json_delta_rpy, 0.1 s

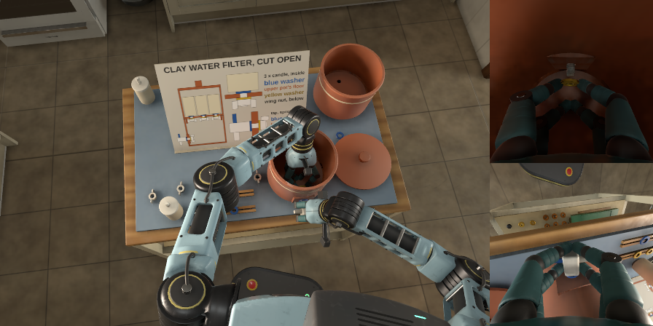R 359 15 886, 11 29 -95, -24 93 26, 0, tips 19 -5 130, 19 8 130, -19 18 131, -19 -18 131. L 452 47 874, -46 -14 -87, -30 95 0, 18, tips 18 15 130, 19 -19 130, -19 -6 131, -19 4 131. Base. Camera 122 144 1941, 31 7 -95, 20 -98 0

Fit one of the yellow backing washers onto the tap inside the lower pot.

{"left": {"position": {"x": -4.8, "y": -1.3, "z": -0.1}, "rotation": {"roll": -0.1, "pitch": 0.2, "yaw": 0.0}, "grip": 0.03}}
